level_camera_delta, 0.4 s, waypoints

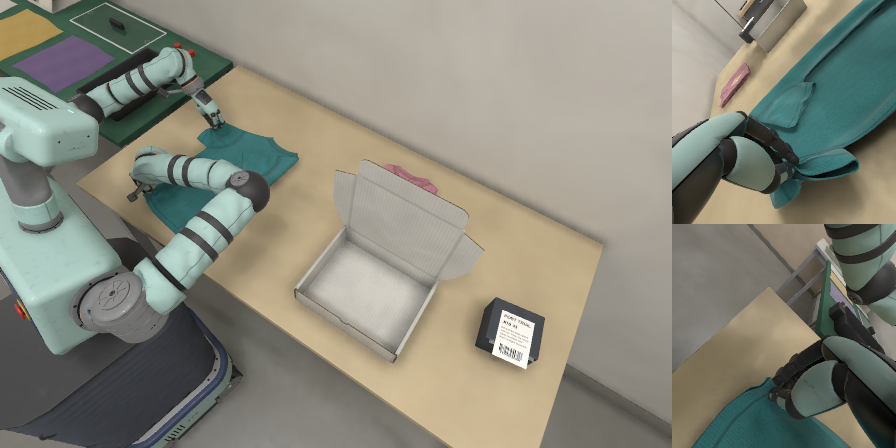R -479 903 680, 0 100 0, -76 0 65, 0, tips 13 36 102, 18 46 105, 4 46 104. L -336 876 922, 0 100 0, -87 0 50, 0, tips 10 -40 101, 18 -46 104, 2 -46 104. Base. Camera 1745, 4 84 55, 100 -5 0

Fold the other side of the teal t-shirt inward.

R510486492505500505500t503525486i498479489m500492496 L522474483504502505500t506478487i498519490m501509496
